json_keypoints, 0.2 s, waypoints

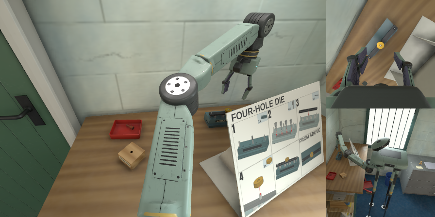R 771 -298 1056, 0 0 -100, -68 -74 0, 70. Base. Camera 243 1 1353, 81 1 -59, 1 -100 0
{"arm": {"points": [770.6, -297.5, 1176.4, 801.0, -264.5, 1056.4, 740.2, -330.8, 1056.4]}, "base": [0.0, 0.0, 0.000]}

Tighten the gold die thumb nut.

{"arm": {"points": [771.1, -297.4, 1180.4, 804.1, -260.6, 1060.2, 737.1, -334.7, 1060.6]}, "base": [0.8, -0.4, 0.001]}
